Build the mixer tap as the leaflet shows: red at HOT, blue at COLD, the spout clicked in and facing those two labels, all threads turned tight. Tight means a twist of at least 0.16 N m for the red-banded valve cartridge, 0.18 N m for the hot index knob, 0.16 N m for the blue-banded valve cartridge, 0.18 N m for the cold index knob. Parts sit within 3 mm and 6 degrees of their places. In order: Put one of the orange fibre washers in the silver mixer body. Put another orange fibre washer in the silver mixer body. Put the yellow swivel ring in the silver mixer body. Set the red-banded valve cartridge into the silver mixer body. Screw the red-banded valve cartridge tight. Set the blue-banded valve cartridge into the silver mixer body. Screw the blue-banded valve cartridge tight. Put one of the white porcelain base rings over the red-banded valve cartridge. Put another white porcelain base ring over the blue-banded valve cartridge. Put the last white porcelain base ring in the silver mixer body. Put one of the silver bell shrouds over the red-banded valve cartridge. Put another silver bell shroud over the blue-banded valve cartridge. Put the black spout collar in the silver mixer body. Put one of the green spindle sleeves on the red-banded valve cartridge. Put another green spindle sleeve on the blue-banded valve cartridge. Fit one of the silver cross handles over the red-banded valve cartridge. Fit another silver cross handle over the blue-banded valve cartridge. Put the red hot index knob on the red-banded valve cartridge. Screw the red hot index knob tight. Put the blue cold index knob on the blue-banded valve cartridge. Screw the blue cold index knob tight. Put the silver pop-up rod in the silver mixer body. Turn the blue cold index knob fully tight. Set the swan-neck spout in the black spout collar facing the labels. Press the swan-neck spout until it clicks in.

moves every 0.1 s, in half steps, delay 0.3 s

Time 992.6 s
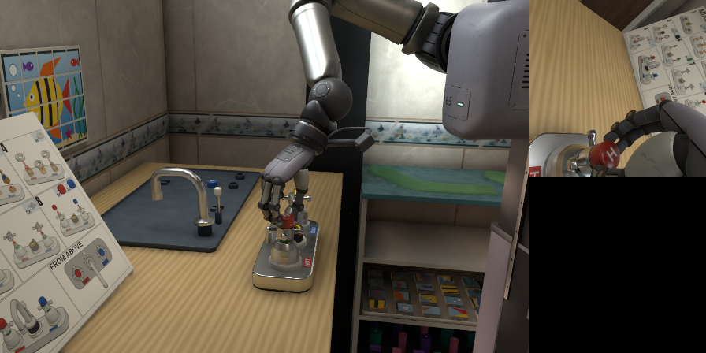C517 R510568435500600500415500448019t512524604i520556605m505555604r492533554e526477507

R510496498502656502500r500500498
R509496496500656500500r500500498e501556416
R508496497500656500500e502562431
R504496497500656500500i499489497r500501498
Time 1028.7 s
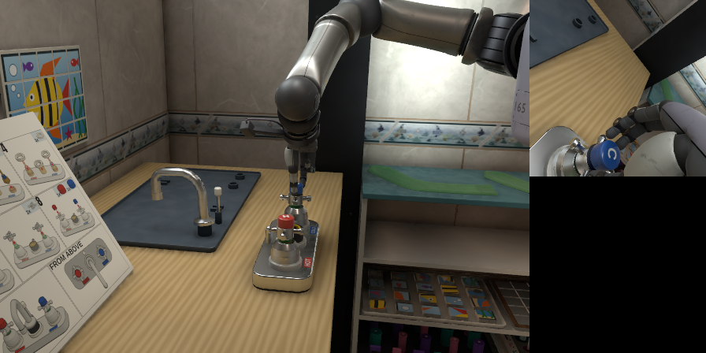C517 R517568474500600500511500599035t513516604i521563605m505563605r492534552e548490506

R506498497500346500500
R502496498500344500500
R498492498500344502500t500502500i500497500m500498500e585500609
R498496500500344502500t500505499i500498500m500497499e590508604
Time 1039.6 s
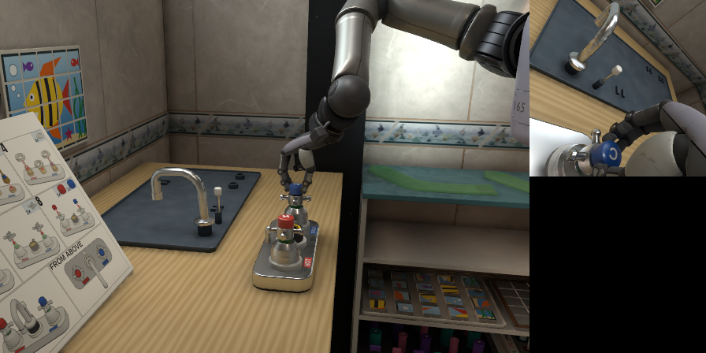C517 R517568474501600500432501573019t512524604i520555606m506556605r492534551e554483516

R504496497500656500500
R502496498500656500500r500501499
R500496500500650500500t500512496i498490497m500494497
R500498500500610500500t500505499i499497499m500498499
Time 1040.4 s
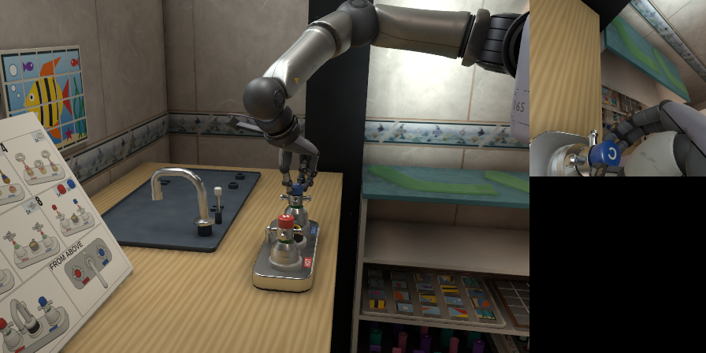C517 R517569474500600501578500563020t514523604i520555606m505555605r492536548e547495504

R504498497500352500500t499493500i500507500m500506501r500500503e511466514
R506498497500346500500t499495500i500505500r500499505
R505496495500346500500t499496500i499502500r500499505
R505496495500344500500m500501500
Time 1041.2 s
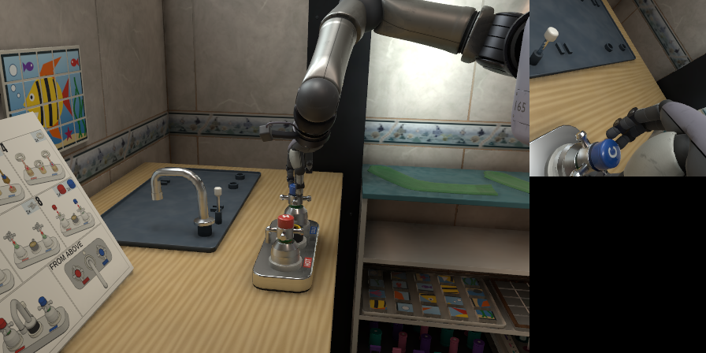C517 R517568474500600500480500598036t513515604i520564606m505564606r492533554e550487509

R502498500500344500500t500501500i500499500m500499500
R498496502500344502500t500506499i500496499m500497499
R494494503500352502500t500503500i500496500m500496500
R496496501500390502500t500504500i500495500m500495500e551494544
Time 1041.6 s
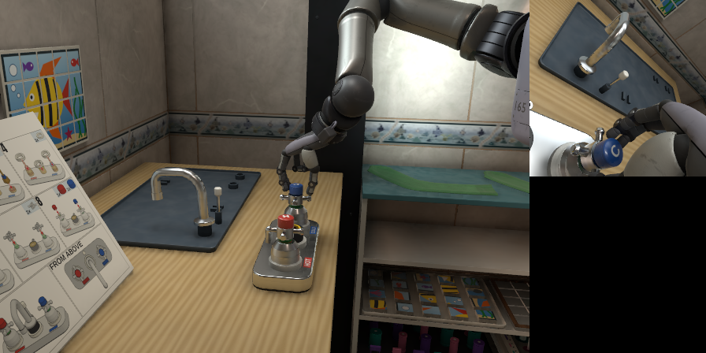C517 R518568473501600499413501549036t513515604i520564606m505564606r492533555e558483522

R496500499t500503500i500495500m500495500
Rt500503500i500494500m500495500
R498502498500500502500t500503500m500495500
R500498498500546500500t500503500i500499500m501500500
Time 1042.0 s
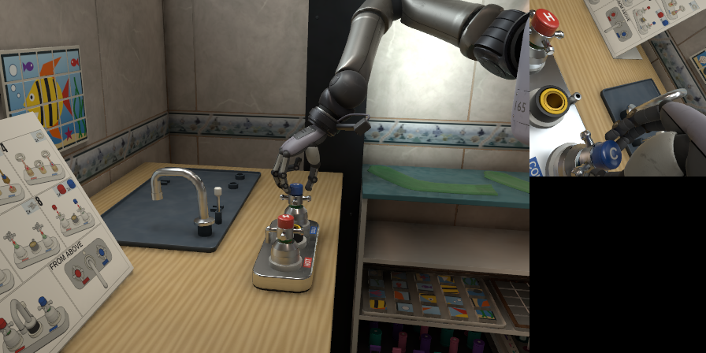C517 R517568474501600500404501473028t513519604i520559606m505560605r492533555e570481535

R502496498500592500500i500498499m500499499
R506496497500630500500t500510497i499494498m500495498r500501499
R505498495500648502500t502516495i499490497m499490496r500500497
R507498495500654502500t502517494i498489496m499490496
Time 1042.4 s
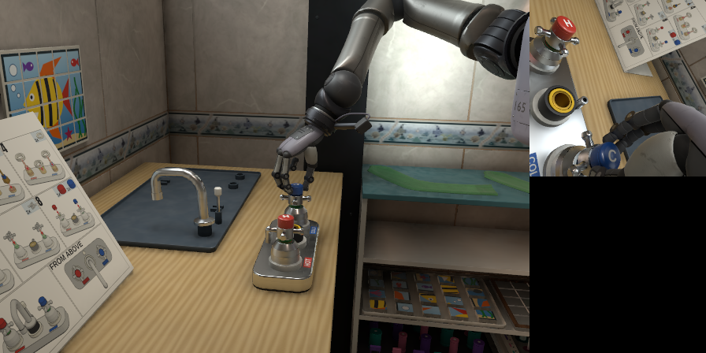C517 R517568474500600500406500467022t513521604i520555606m505556606r492533555e570482536

R509498494503656504500t502517495i498488497m500489496r500500498e422516398
R509496494502656502500r500500498e433524402
R509498492502656502500t503517495r500500498e446532414
R507498493500656500500i498488496r500500498
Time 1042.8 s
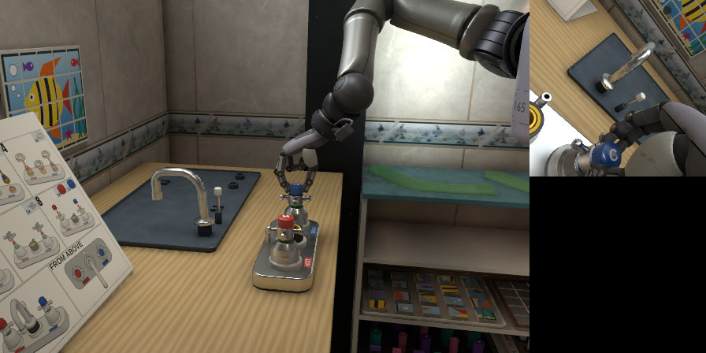C517 R517569474501600500408501539018t512524604i520554605m505555605r492534553e560483525

R507498495500656500500
R505498495500656498500t502516495m499489496r500500498
R503498495500656498500
R502498498500656500500
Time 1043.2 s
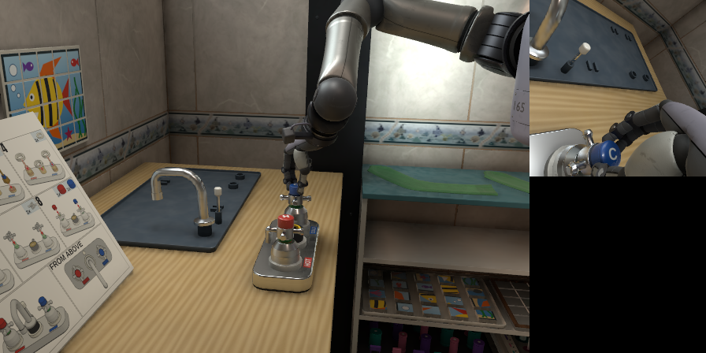C517 R517568474500600500468500595018t513524604i520555606m506555605r492534550e550487511

R500498498500650500500t500513496i498491497m499493497r500501499
R500498500500610500500t500505499i500497499m500498499r500501500
R500500500500558500500t500499500i500501500m500501500r500500501
R502500500498480500500t500498500i500503500m501503500
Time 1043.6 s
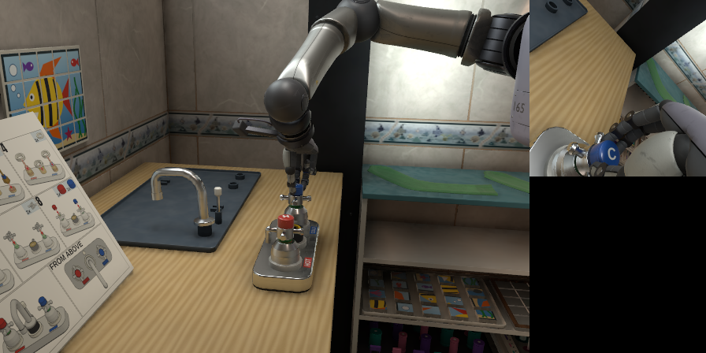C517 R517569474500600500550500587018t515524604i520555606m505554605r492534548e547493505

R502500498498416500500t500498500i500504500m500504500
R501498496500370500500t500497500i500505500m500504500
R503496495500352500500t499493500i500507500m500506500r500500503e508468509
R505496495500346500500t499494500m500505500r500500504
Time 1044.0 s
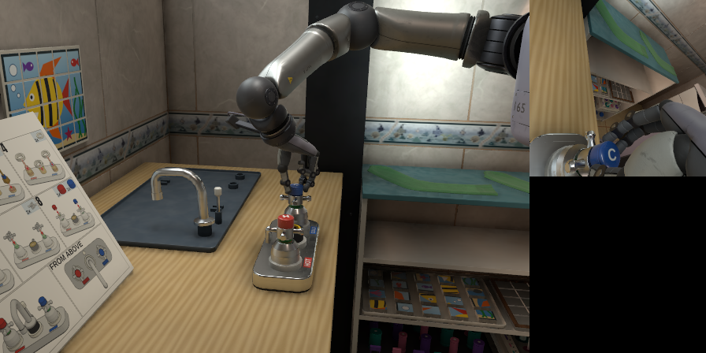C517 R517569474500600500581499558022t514521604i520556606m505556605r492534549e547496505

R505496495500346500500t499497500r500500505
R507498495500344500500t499499500
R507498495500344500500
R508498497500344500500r500500501
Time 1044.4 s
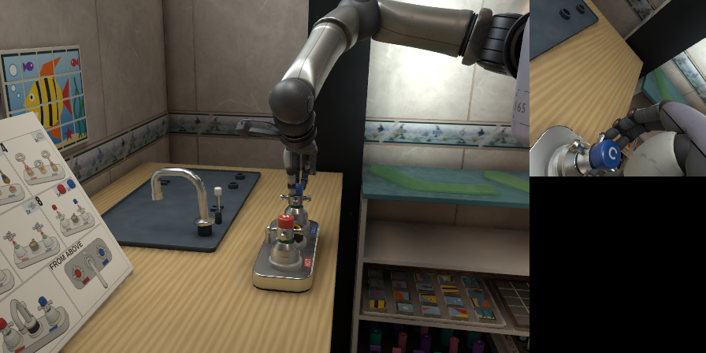C517 R517569474500600500522500598034t514516604i520563606m505562605r492534552e548491506

R508498497500344500500i500499500e560480593
R504496497500344500500e572492603
R502494498500344500500
R498496500500344502500t500506499i499497499m500497499
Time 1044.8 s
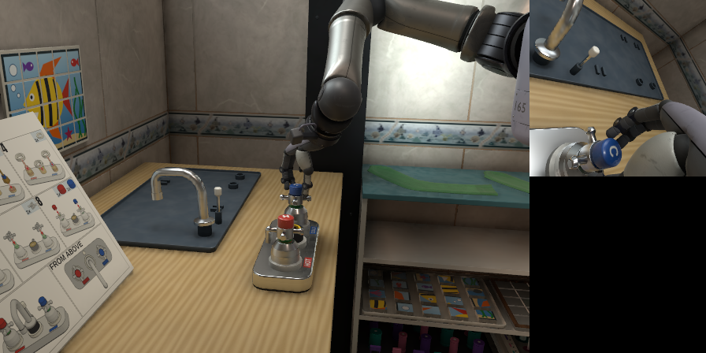C517 R518569473500600500441501581037t513515604i520564606m505563605r492534555e553485515

R496500503500352502500t500503500i500498500m500498500
R496502503501392504500t500506499i499496499m500497499
R496500501499436504500t500499500i500501500m500501500
R498498498498474502500i500501500m500500501
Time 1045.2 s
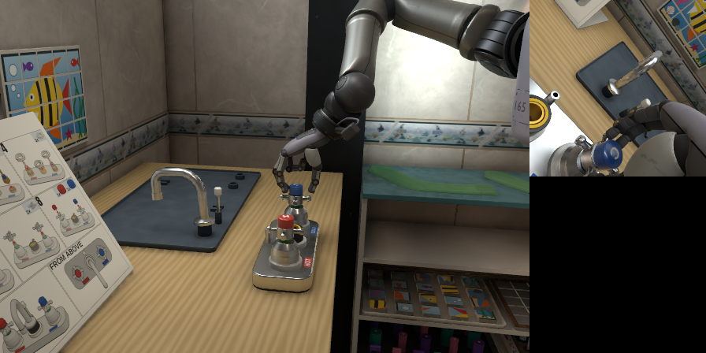C517 R518568474501600500400501509035t513516604i520563605m505563605r492534555e565483531

Ri500501501m500500501
hold
Ri500499500
hold
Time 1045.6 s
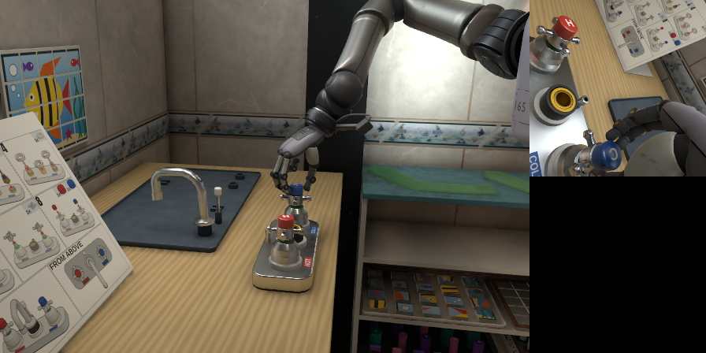C517 R517569474500600500407500463031t513518604i520561605m505562605r492534555e571482536

Rt500504501i500494500m500495500
hold
Rt500504500i500494500m500495500
Rt500505500i500496500m500496500
R500498498502526500500t500504499i500497499m500498499
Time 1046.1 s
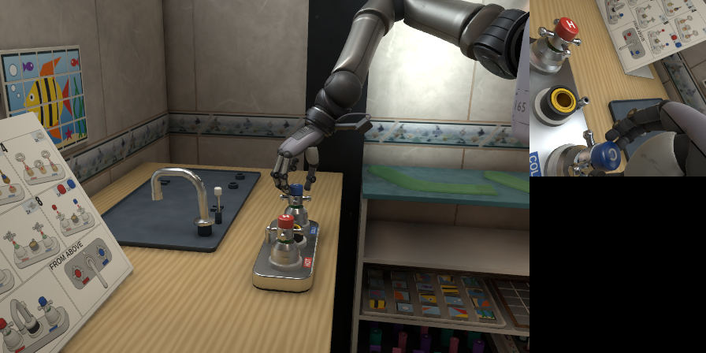C517 R517569474500600500408500462030t513518604i520560605m505560605r492534555e571482536

R502496498502570498500t501511497i499494498m500495498r500500498
R502496498500614500500t501518494i499490497m499492496e447516455
R505496495500642502500t502519494i498490497m499491496r500500497
R507496495500652502500t502519494i498489497m499490496
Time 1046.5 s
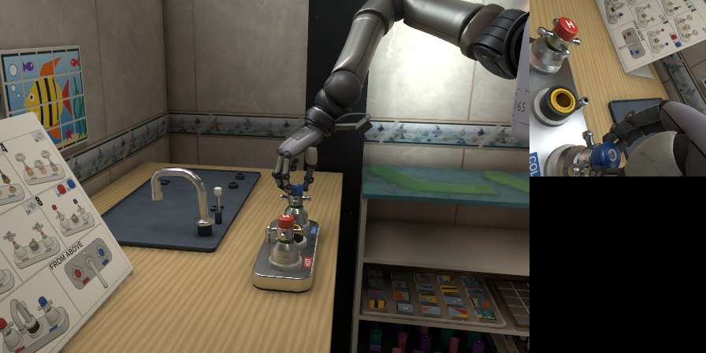C517 R517569474500600500407500464022t513522605i520556606m505556606r492534555e571482536

R509496494500656502500r500500498
R509496494502656502500r500500498
R509496494502656502500t502518494i499488496r500500498e441524409
R509498494502656500500e451536420
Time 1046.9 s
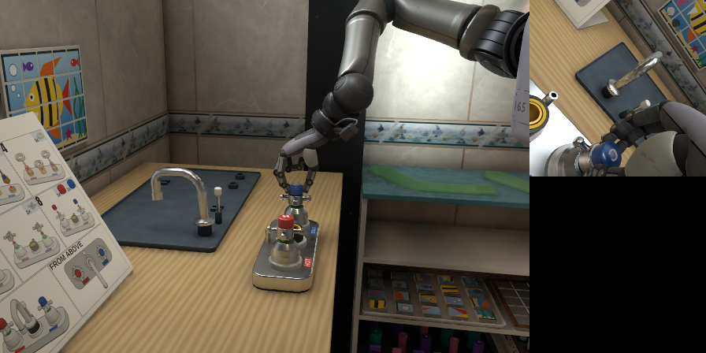C517 R517569474501600500404501529019t512524604i520555605m505555605r492534552e561484527

R507498495502656500500r500500498e462542436
R505496495500656500500
R504496497500656500500
R502496498500656500500i497487496r500501499
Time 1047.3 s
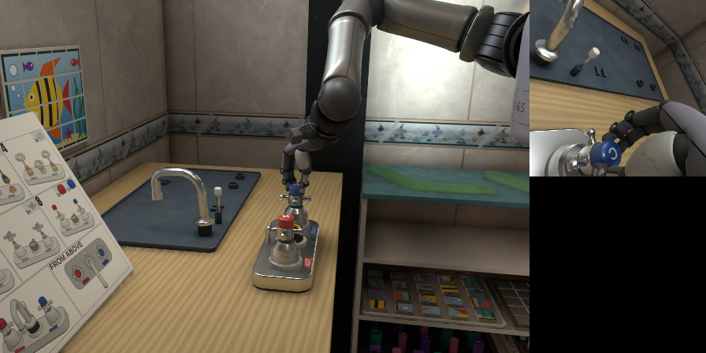C517 R517569474500600500459500591018t513525604i521555606m504555605r492534550e551486512

R502496500500656500500
R502496500500632498500t501509497i498494498m500495498
R502498500500588498500t500501500i500501500m500501500r500499501
R502498500500518500500t500499500i500502500m500502500
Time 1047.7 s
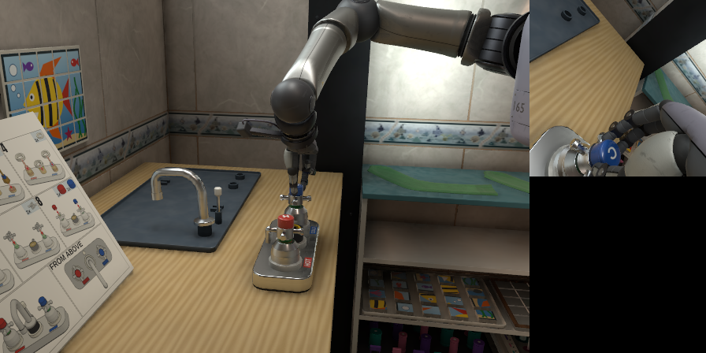C517 R517569474500600500540500591018t513524604i521555606m504555605r492534548e547493505

R502498500498446500500t500499500i500503500m500503500
R502498500498390500500t500498500i500504500m500504500
R502498498498360500500t500494500i500508500m500507500r500500501
R503498495500348500500t500493500i499506500r500500504
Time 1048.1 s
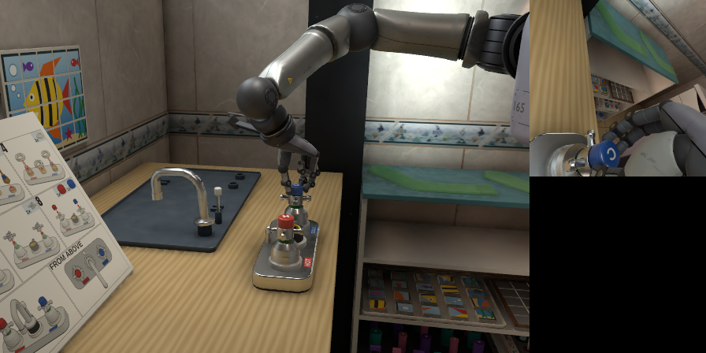C517 R517569474501600501583499556022t513522604i521556606m504555605r492534549e547496505

R505498495500346500500t500496500m501504500r500500505e518464531
R507498495500346500500r500500504
R507498495500344500500r500500503
R507496495500344500500
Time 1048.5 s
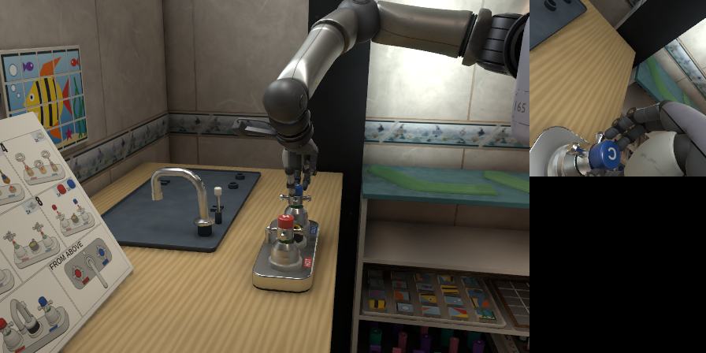C517 R517569474500600500532500595033t513517604i521563606m504562605r492534550e547492505

R508496497500344500500
R506496497500344500500
R502496498500344500500e579496608
R498496500500344502500t500502500i500498500
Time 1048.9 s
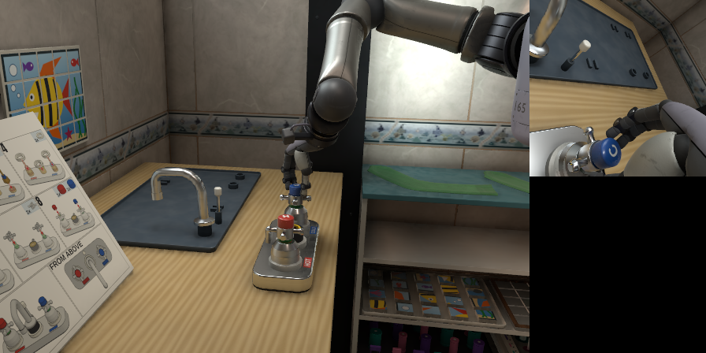C517 R518569473501600500450501587036t513515604i520564606m505564605r492534555e552486513

R494496501500344502500t500509498i499495499m500496499r500500499
R494496501500370502500t500505500i500494500m500493500r499500500
R496500501498414502500t500503500i500495500m500490500
Rt500501501i500496500m500497501r500500501
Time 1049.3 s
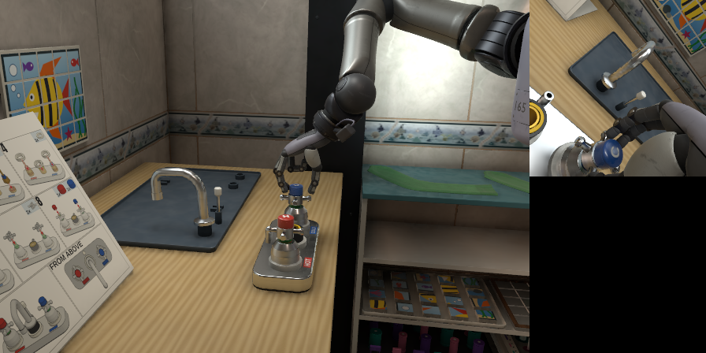C517 R518569473502600500402502520035t513516604i520563606m505564605r492534555e563484529

Rt500503500i500495500m500501500
R500500500500522500500
R500498498502570500500t500503499i500499499m500497499
R502496498502614500500t500510497i499496498m500493498r500500498e447512457
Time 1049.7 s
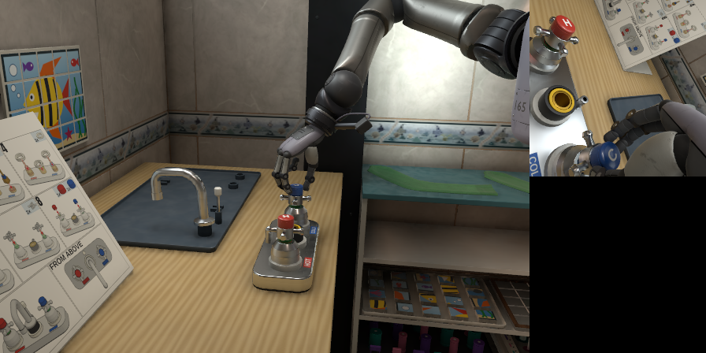C517 R517569474501600500407500464023t513521604i520557605m505556605r491534555e571483536

R503496495500642502500t502517495i498491497m499490497
R507496495501652504500t502518494i498490497r500500497
R509498494501656504500m500491497
R509498494502656502500t502517495r500500498
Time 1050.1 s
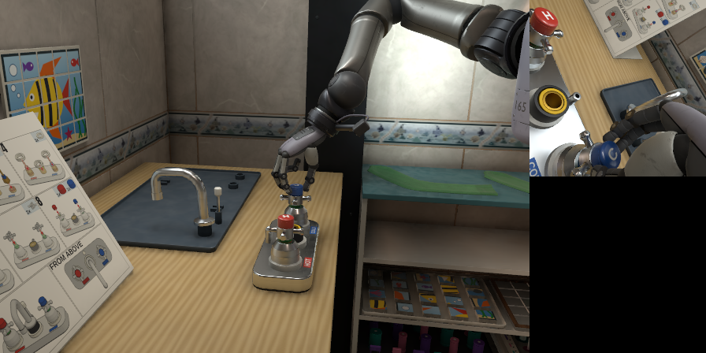C517 R517569474502600500401502489021t513523604i520556605m505556605r492534555e568484534

R509498494502656502500r500500498e438528408
R507496495502656500500t502516495r500500498
R507498495502656500500
R503498495500656500500i498489497m499490496r500500498
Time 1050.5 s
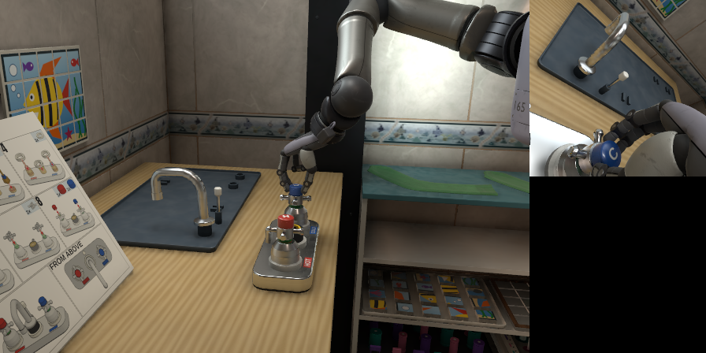C517 R517569474500600499425501566019t513524604i520555605m505555605r492534552e555485519

R504498497500656500500
R502498498500656500500e487528472
R502498500500656500500r500501498
R500498500500632500500t499508498i499495499m500496499r500500499
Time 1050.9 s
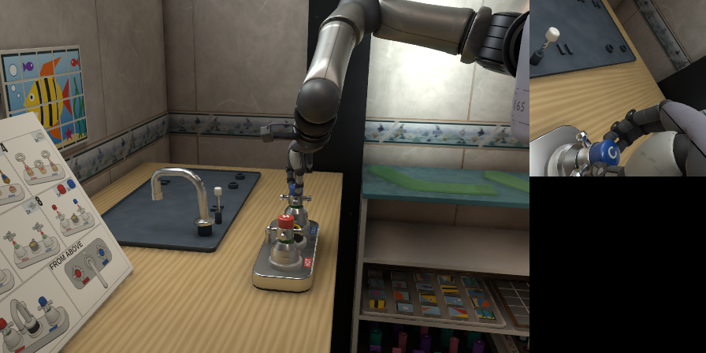C517 R517569474500600500499500600019t514525604i520556605m505555605r492534550e548490508

R500498500500588500500t500501500i500501500m500501500r500500501
R502498500500518500500t500499500i500502500m500502500
R502500500498446500500t500498500i500503500m500503500
R502500500500390500500t500498500i500504500m500504500
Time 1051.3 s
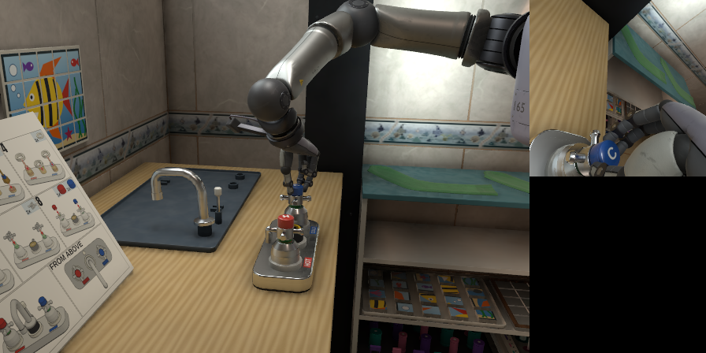C517 R517569474500600501573500568019t515524604i520556605m505554605r492534548e547495505

R502498498500360500500t499494500i500506500m500507500r500500501
R503496495500348500500r500500503
R505496495500346500500t499496500r500500504
R507498495500344500500t499498500r500500504
